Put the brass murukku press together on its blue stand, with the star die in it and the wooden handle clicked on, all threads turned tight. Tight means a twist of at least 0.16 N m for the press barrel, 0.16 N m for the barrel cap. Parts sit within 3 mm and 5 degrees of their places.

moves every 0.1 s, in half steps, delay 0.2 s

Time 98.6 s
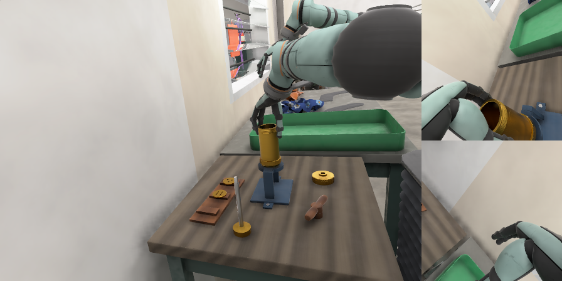C518 R554522488500600500404500530081t513490603i518589604m503590605e641493516 L532551417500600499560499420055t513495605i517427605m503428605e546503324

L501496497501396502500
L499496498499396503500
L499496498498396501500
L501496497498396501500
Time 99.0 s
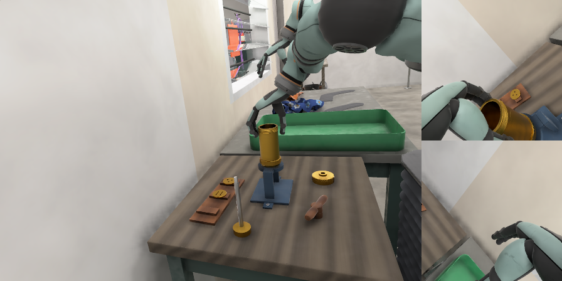C518 R554522488500600500405500530081t513490603i518589604m503590605e641493516 L532551417501600501599500485054t513494605i517427605m503428605e549490340

L503496497497398499500e565454609
L504496499497404499500e576458605
L503492501501440502500
L502492499501480502500
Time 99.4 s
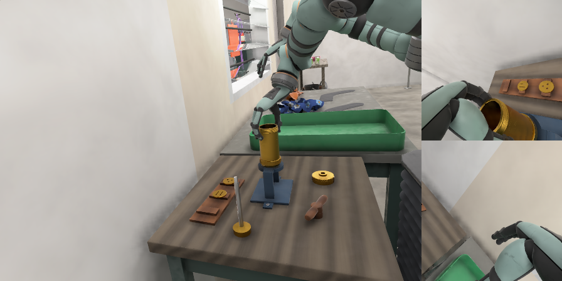C518 R554523488500600500405500530081t513490603i518589604m503590605e641493516 L531552417500600500581500559054t513494605i517427605m503428605e559479362

hold
hold
hold
hold
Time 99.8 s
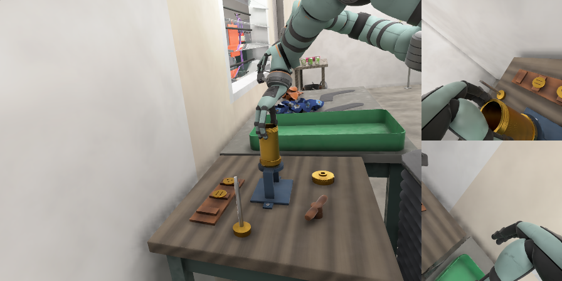C518 R554522488500600500404500530081t513490603i518589604m503590605e641493516 L531551417500600500562500578054t513494605i517427605m503428605e566477370

Lt500497500i500506500m500505500
L501498497500502500500
L501498497500504500500t500497500m500505500
L501496497502508499500t500497500i500499500m500505500
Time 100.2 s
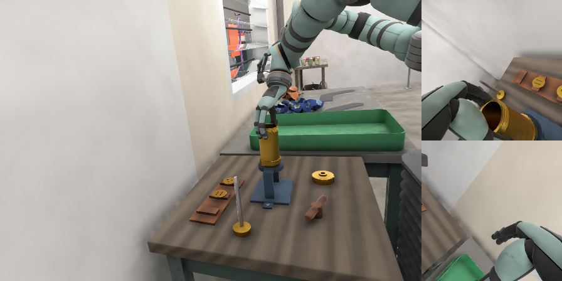C518 R554522488500600500404500530081t513490603i518589604m503590605e641493516 L532551417500600500562501578053t513494605i517428605m503428605e566477370

L504496499502516499500t500497500m501500500
L504498499500530500500t499496500
L501498497500560500500
L501498497500586500500i500503500m500503499
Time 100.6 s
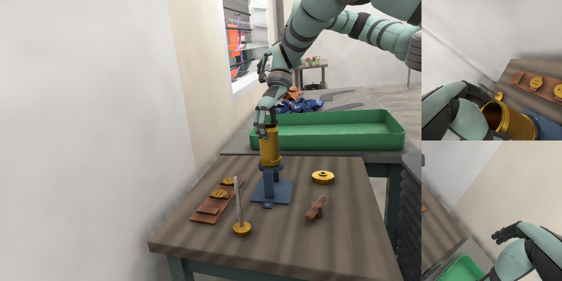C518 R554522488500600500404500530081t513490603i518589604m503590605e641493516 L531551417500600500568500574047t513490605i517430605m503432606e565476368

L501498497500598500500t500491499i500508500m500506499
L503498497502600499500t501483497i500513499m500509498
L503498497502600499500t501480496i500513498m500509498
L502496499500600500500t501480496i500514498m500511498
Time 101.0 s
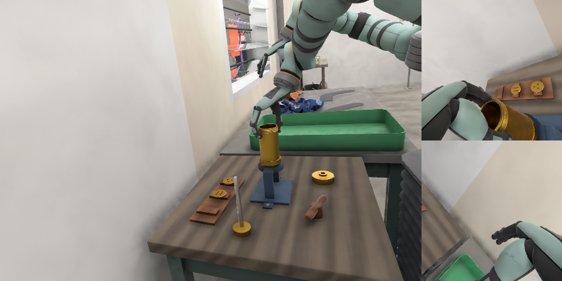C518 R554522488500600500404500530081t513490603i518589604m503590605e641493516 L532551417500600499597500524046t513489605i518430605m503431605e558477354

L502496499500600500500
L503496497500602500500m501510498
L503498497500602500500t502479496
L503498497502600499500
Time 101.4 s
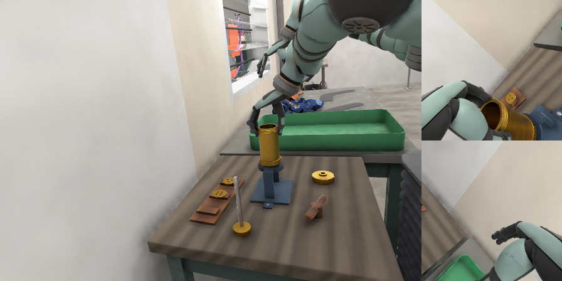C518 R554522488500600500404500530081t513490603i518589604m503590605e641493516 L532551417500600500587500450043t513488605i518432605m502433605e549488333

L503496497502600499500
L502498499500602500500
L502498499500602500500
L504496499500602500500
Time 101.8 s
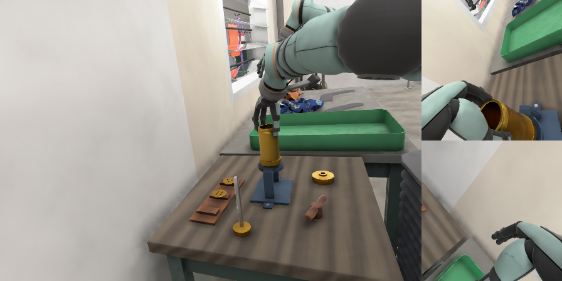C518 R554522488500600500404500530081t513490603i518589604m503590605e641493516 L532551417500600500528500404043t513488605i518432605m503433605e547501321

L504498499500602500500
L504498499500602500500
L504496499501602502500e499528597
L504496499501596502500e507528601
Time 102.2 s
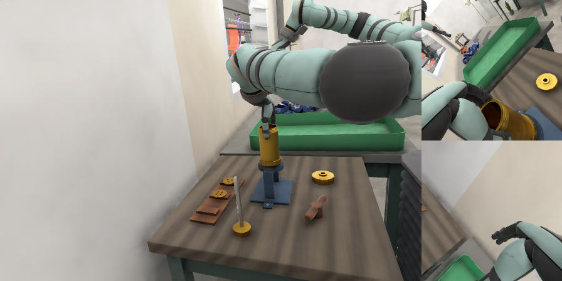C518 R554522488500600500405500530081t513490603i518589604m503590605e641493516 L532551417501600500454500411043t514488605i518433605m503433605e544513330

L504496499500560500500
hold
L505496496
L505496496499500503500
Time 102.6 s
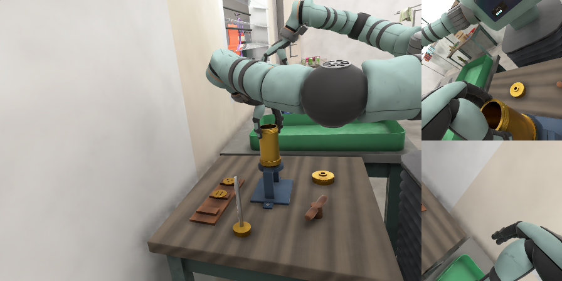C518 R554523488500600500404500530081t513490603i518589604m503590605e641493516 L531551417501600501410502456043t515488605i518433605m503434605e544518346

hold
Lt500484497i499509499m501506499
L503496497498498501500t500494500i500503500m500502500
L503496497498494501500t500501500i500499500m500499500
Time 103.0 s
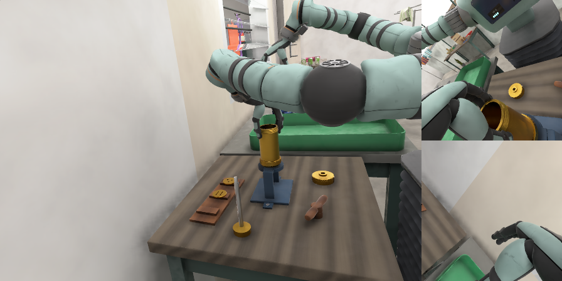C518 R554522488500600500404500530081t513490603i518589604m503590605e641493516 L532551417501600501409501458043t514489605i518433605m503434605e545517347

L503496497498488501500t500501500i500499500m500499500
L503498497498476501500t500501500i500498500m500498500
L503498497501444502500t501501500i500497500m500497500
L503496497501414502500t501504500i500495500m500495500
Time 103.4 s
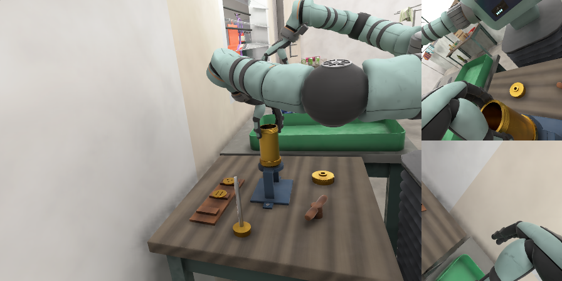C518 R554522488500600500404500530081t513490603i518589604m503590605e641493516 L532551417501600500413500451047t514491605i518432605m503432606e544517346

L503496497500402500500t500503500i500497500
L501496497502398499500t499502500
L501498497502396499500i499500500
L502496499501398502500
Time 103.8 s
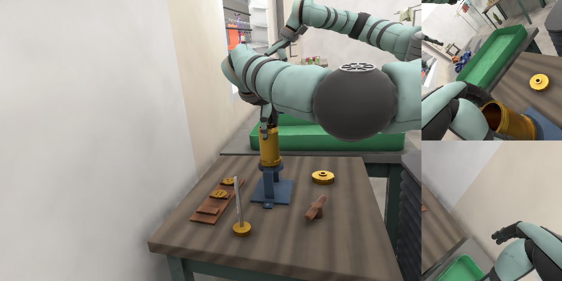C518 R554522488500600500404500530081t513490603i518589604m503590605e641493516 L532551417500600499459499409054t514495605i518428605m503428606e543518331

L503496501501398502500m501500500
L504496501502398499500
L502496499502398499500
L500496500502398499500
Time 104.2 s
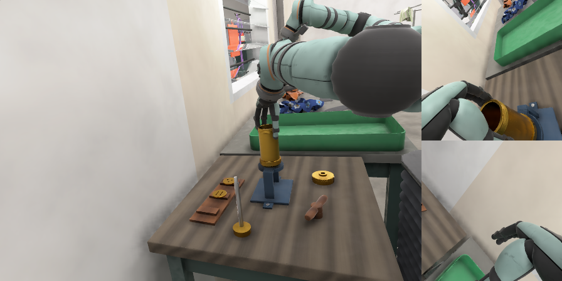C518 R554522488500600500404500530081t513490603i518589604m503590605e641493516 L532552417500600499535499406055t513495605i518428605m503427606e545508322

L500496500501398502500
L502496499498396501500
L502496499500396500500
L499496498501396502500
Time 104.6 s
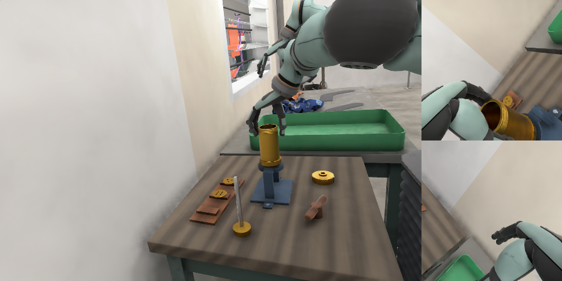C518 R554522488500600500404500530081t513490603i518589604m503590605e641493516 L532552417501600500590500457055t513495605i517428605m504427606e547497331

L501496497498398501500
L501496497497398499500
L503496497497396499500e563458610
L504496499498402501500e572464606
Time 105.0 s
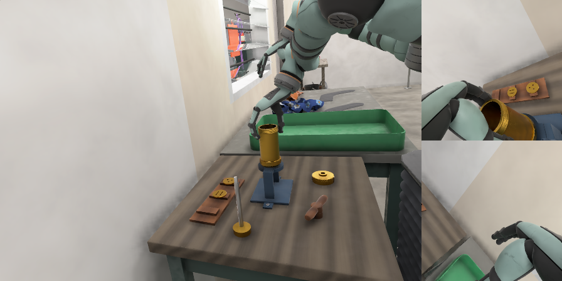C518 R554522488500600500404500530081t513490603i518589604m503590605e641493516 L531552417500600501595500533055t513495605i517428605m504427606e553484351

L502492499501440502500e551480569
L502494499
L503496497500498500500
L501498496
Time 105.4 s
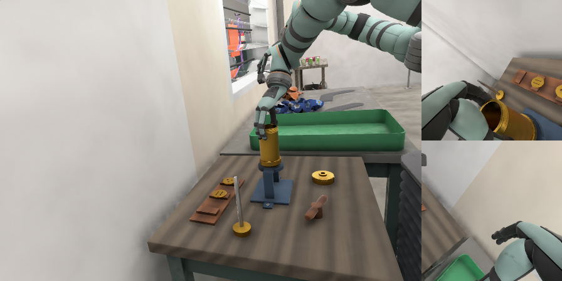C518 R554523489500600500405500530081t513490603i518589604m503590605e641494516 L531551417500600500562500578055t513495605i517428605m504427606e566477370

L501498497
hold
hold
Lt499496500i500505500m500505500
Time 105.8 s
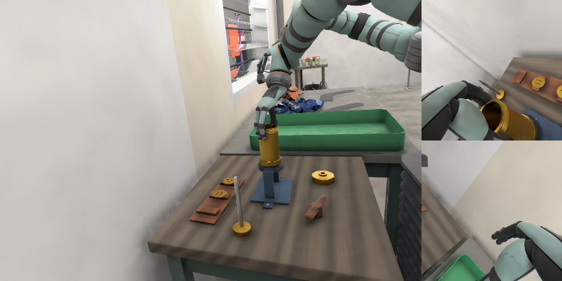C518 R554522488500600500404500530081t513490603i518589604m503590605e641494516 L531551417500600500562500578055t513495605i517428605m504427606e566476370

L501496497500502500500
L501498497500504500500i500505500m500505500
L501498497500508500500t500497500i500499500m500501500
L503496497500516500500t500497500
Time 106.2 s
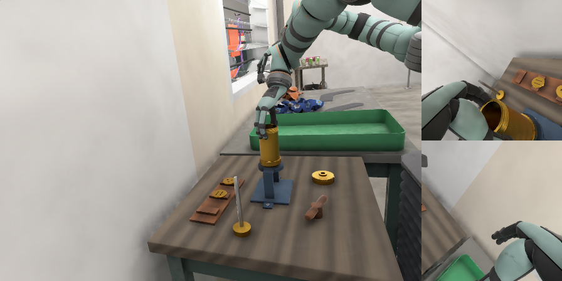C518 R554522488500600500404500530081t513490603i518589604m503590605e641494516 L531551417500600500563500578049t512492605i517430605m504431606e566476370

L504496499500530500500t500496500
L502498499502558499500t500500499i500501500m500501500
L501498497502584499500t500493499i500506500m500504499
L501498496500596500500t501486498i500512499m500507498
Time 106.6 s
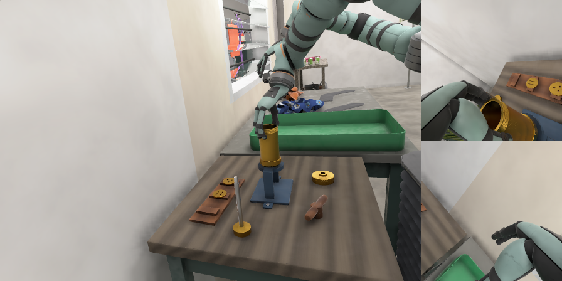C518 R554522488500600500404500530081t513490603i518589604m503590605e641494516 L532551417500600500577500564047t513489605i518429605m504430606e565476367

L501498497500598500500t501481497i500514498m500509498
L504496499502598499500t501481497
L504496499502596499500t501479496i499514498m501509498
L503496497500596500500t501480496
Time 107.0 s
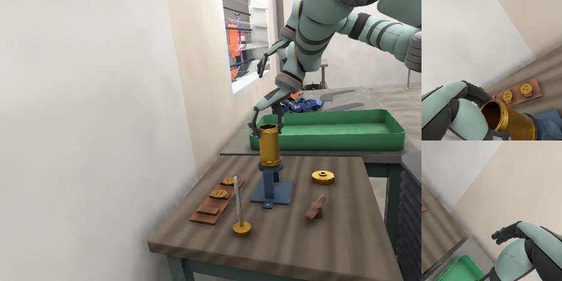C518 R554522488500600500404500530081t513490603i518589604m503590605e641494516 L532552417500600500600500497043t513488604i518432605m503432605e556478349

L503496497500598500500
L503498497500598500500
L503498497502598499500
L503496497502598499500
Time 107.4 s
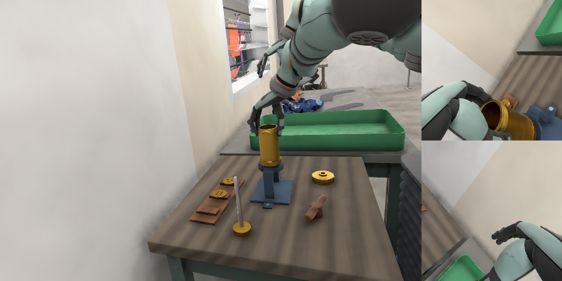C518 R554522488500600500404500530081t513490603i518589604m503590605e641494516 L532552417500600499572499431043t512488604i518432605m503432605e549490330

L501498497500598500500
L502498499501598502500
L502496499501598502500
L502498499500598500500
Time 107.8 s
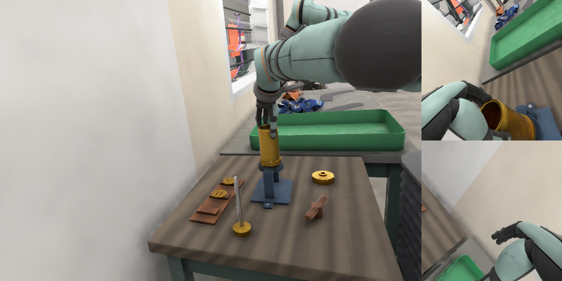C518 R554522488500600500404500530081t513490603i518589604m503590605e641494516 L532552417501600499507499400043t513488604i518432605m503432605e546502322

L504498499500596500500
L504496499500570500500
L504496499500540500500
L504496499501522502500
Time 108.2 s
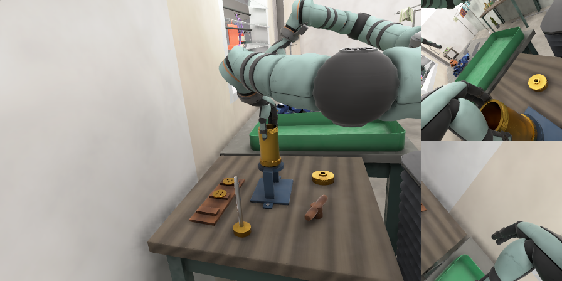C518 R554522488500600500404500530081t513490603i518589604m503590605e641494516 L532552417501600500441500419043t513488604i518433605m503433605e544513331

L504496499499512503500
hold
hold
L503496497500536500500e503518541
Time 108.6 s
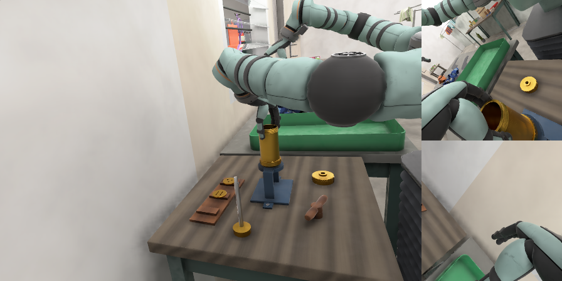C518 R554522488500600500404500530081t513490603i518589604m503590605e641494516 L532552417500600500430500429043t513489604i518433605m503433605e543515336

L503496497500568500500e507526578
L504496499500558500500
L504498499500536500500e508510548
L503498497501522502500
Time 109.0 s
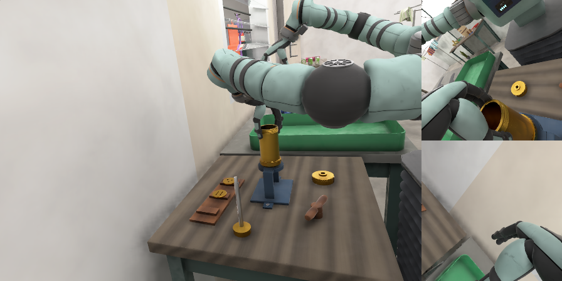C518 R554522488500600500405500530081t513490603i518589604m503590605e641493516 L532552417501600500412501453043t514489604i517433605m503433605e544517344

L503498497499512503500t496479496i500512498m501507499e506512523
L503496497498506501500
hold
hold
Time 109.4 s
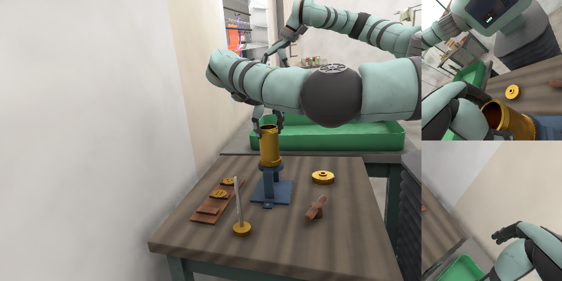C518 R554522488500600500404500530081t513490603i518589604m503590605e641493516 L532552417500600500406500466043t516489604i517433605m503434605e545519350

hold
Lt494479496i501512498
hold
L504496494
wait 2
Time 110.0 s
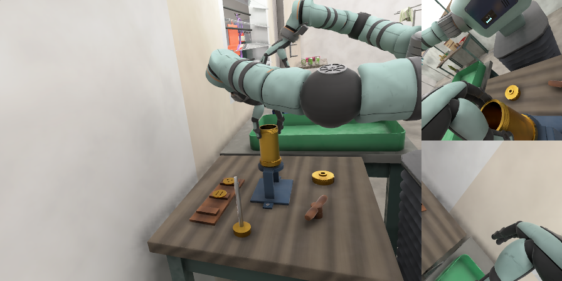C518 R554522488500600500404500530081t513490603i518589604m503590605e641493516 L532552417500600500406500466043t515489604i517433605m503433605e545519351

L503496497500500500500t497484497i500509499m500505499
L503496497500496500500t499495500i500503500m500502500
L503496497500490500500t500501500i500499500m500499500
L503496497500478500500t500501500i500499500m500499500
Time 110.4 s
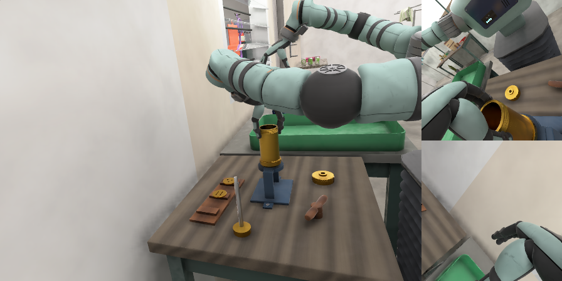C518 R554523488500600500404500530081t513490603i518589604m503590605e641493516 L532552417500600500406500466043t514489604i518434605m503433605e545519350

L503498497500448500500t500501500i500498500m500498500
L503498497500418500500t501501500i500497500m500497500
L503496495503404501500t501504500i500495500m500495500
L503496497503402501500t500503500i500496500
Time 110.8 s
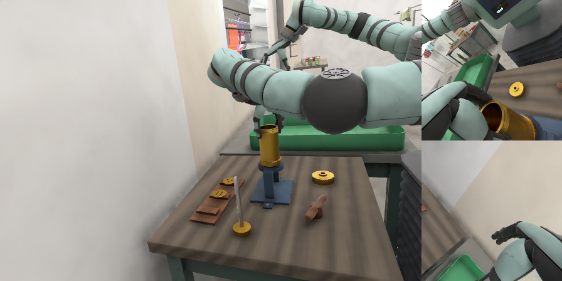C518 R554523488500600500404500530081t513490603i518589604m503590605e641493516 L532552417500600499416500446048t513492605i518432605m503432605e544521344

L502496499502402499500t499502500
L502496499502410499500
L502496499502444499500
hold
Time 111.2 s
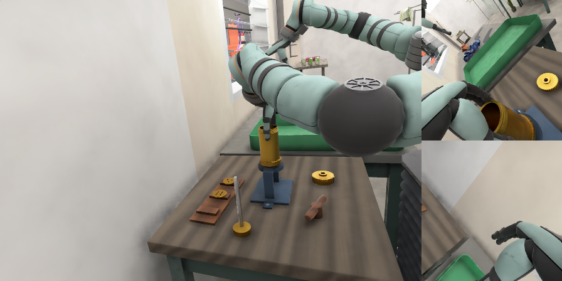C518 R554522488500600500404500530081t513490603i518589604m503590605e641493516 L532552417500600499474499403055t513495605i518427605m503427605e544522327

Lt500499500
hold
hold
hold
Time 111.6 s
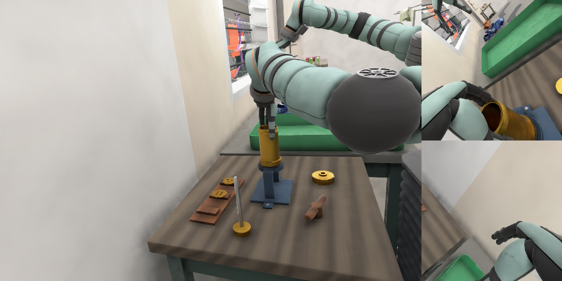C518 R554522488500600500404500530081t513490603i518589604m503590605e641493516 L532551417500600500499500400055t513495605i518427605m503427605e544519323

L501498497
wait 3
Lt500495500i500505500m500505500
hold
L501498497501504502500i500505500m500505500
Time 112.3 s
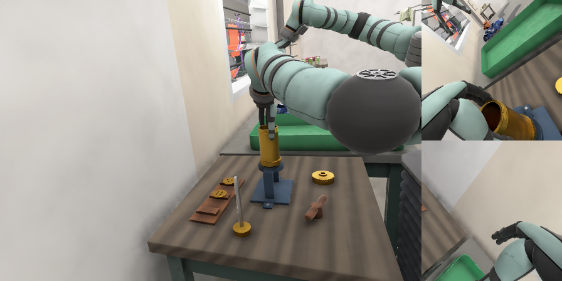C518 R554522488500600500404500530081t513490603i518589604m503590605e641493516 L532552417500600500498500400054t513494605i518427605m503427605e544520323

L501498497500508500500t500496500i500505500m500505500
L501496497500516500500t500499500i500501500m500501500
L501496497500530500500t500492499i500505499m500503499
L503498497500554500500t500484498i500510499m501505499
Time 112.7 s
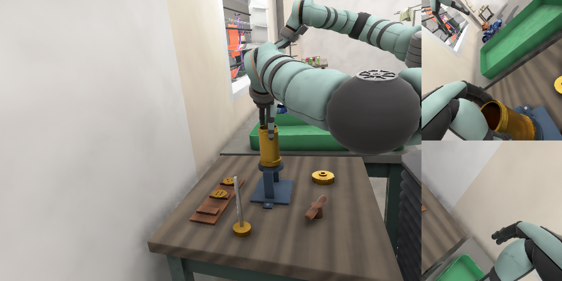C518 R554522488500600500404500530081t513490603i518589604m503590605e641493516 L532552417500600500495500400046t513490605i518432605m503431606e544520323

L503498497500574500500t500479496i499514498m501507498
L501498497500562500500t498480496
L502498499500538500500t495480496i500515498m501509498
L502496499500520500500t493480496
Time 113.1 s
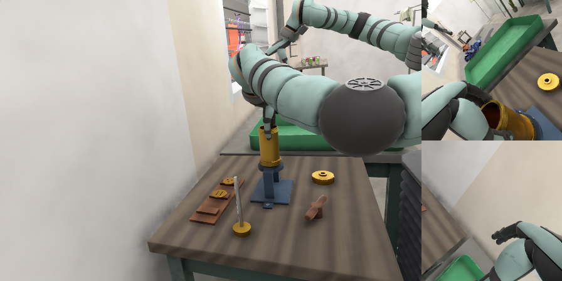C518 R554522488500600500404500530081t513490603i518589604m503590605e641493516 L532552417500600500459500409043t517488604i518433605m503432605e544523330

L501496497501512502500t491480496
Li500514498
L501498497500502500500
Lt490479496
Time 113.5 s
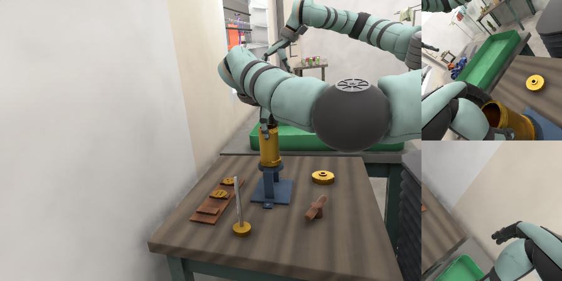C518 R554522488500600500404500530081t513490603i518589604m503590605e641493516 L532552417500600500442500419042t519488604i518434605m503433605e544523334

hold
Lt495485497i501510498m501506499
L500498500500500500500t498495500i500503500m500502500
L500498500500496500500t501500500i500499500m500499500
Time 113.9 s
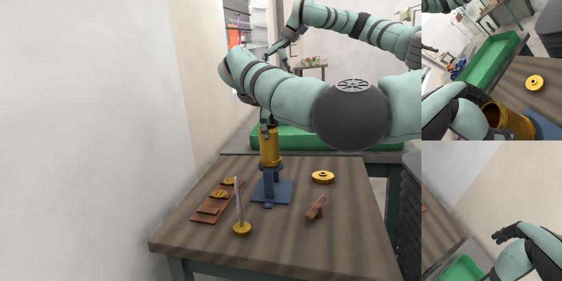C518 R554522488500600500404500530081t513490603i518589604m503590605e641493516 L532552417500600500442500419042t518488605i517434605m503433605e544523334

L501498497500488500500t500501500i500498500
L501498497500480500500t499501500i500498500m500498500
L501498497500460500500t499502500i500498500m500498500
L501496497500440500500t499505500i500496500m500495500
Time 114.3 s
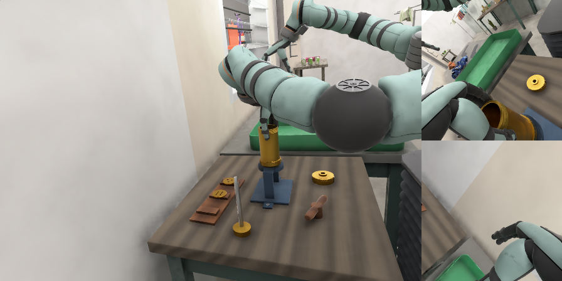C518 R554522488500600500404500530081t513490603i518589604m503590605e641493516 L532552417500600500445500416045t519490605i517432605m503432605e544523333

L501496497501434502500t497504500i500496500
L502496499501438502500t496503500i500497500m500498500
L504496499502462499500t496501500i500499500
L502496499502486499500t497500500
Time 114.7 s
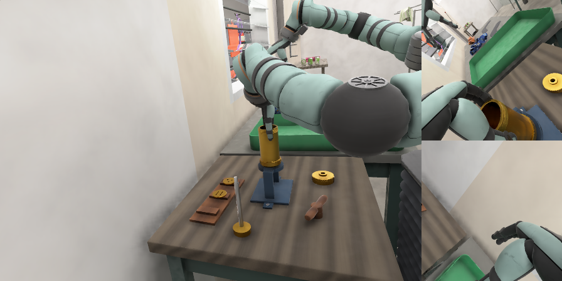C518 R554522488500600500404500530081t513490603i518589604m503590605e641493516 L532552417500600499482499402053t518493605i518428605m503428605e544521325

L501498497
hold
Lt499498500i500503500m500503500
L502496499500502500500t499496500i500505500m500505500
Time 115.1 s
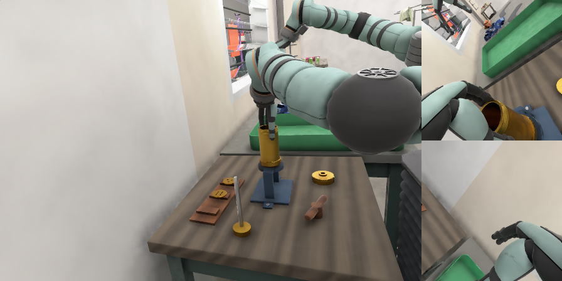C518 R554522488500600500404500530081t513490603i518589604m503590605e641493516 L532552417500600500499500400055t514494605i518427605m503427605e544519323

L502496499500504500500m500505500
L501498497500504500500t500496500i500505500m500505500
L501498497500506500500t500496500i500505500m500505500
L501498497500516500500t500501500i501500500m501500500
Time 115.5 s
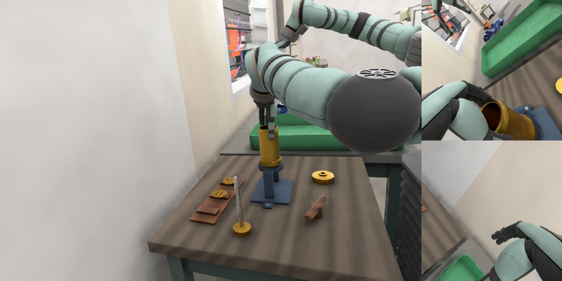C518 R554522488500600500404500530081t513490603i518589604m503590605e641493516 L532552417500600500498500400048t513492605i518431605m503431605e544519323

L501498496500530500500t500493499i500504499m500502499
L503498495500554500500t500485498i500509499m501504499
L503498497500574500500t501479496i499514498m500508498
L501496497500562500500t499481497
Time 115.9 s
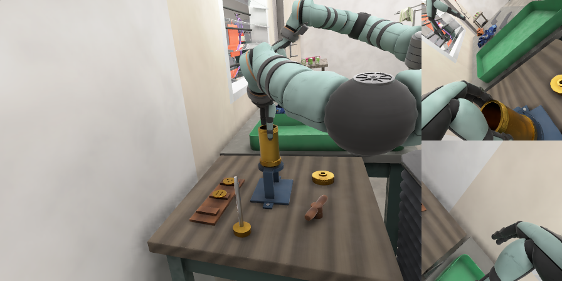C518 R554522488500600500404500530081t513490603i518589604m503590605e641493516 L532552417500600500485500401047t513491605i518432605m503432605e544521325

L502496499500538500500t496480496i500516497m501510498
L502496499501522502500t492481496
L501496497501512502500i500514498
L501496497500506500500t489480496
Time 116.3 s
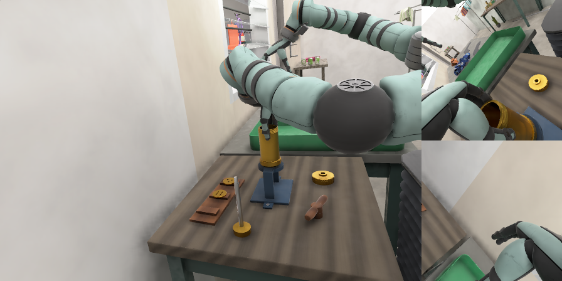C518 R554522488500600500404500530081t513490603i518589604m503590605e641493516 L532552417501600500446500416042t519488604i517433605m502433605e544523333

hold
Lt488480496
hold
Lt495486498i500510499m501506499
